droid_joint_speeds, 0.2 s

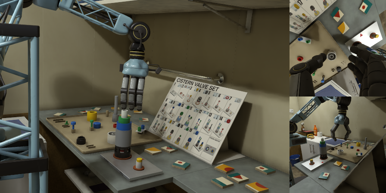R joints 13 46 -78 106 44 71 104, 291 -546 183, -7 5 -100, -86 50 8, 69, tips 0 -47 176, 30 45 178, 0 45 178, -30 45 178. Torso joints 499. Base. Camera -818 -86 447, 89 -41 -19, -40 -91 6

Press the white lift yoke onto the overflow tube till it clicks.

[0.18, 0.34, 0.22, -0.35, 0.30, 0.07, 0.44, 0.54, 0.000, 0.000, 0.000, 0.000, 0.000, 0.000, 0.000, 0.000, 0.000, 0.000, 0.000, 0.000, -0.001, 0.000, 0.000, 0.00]
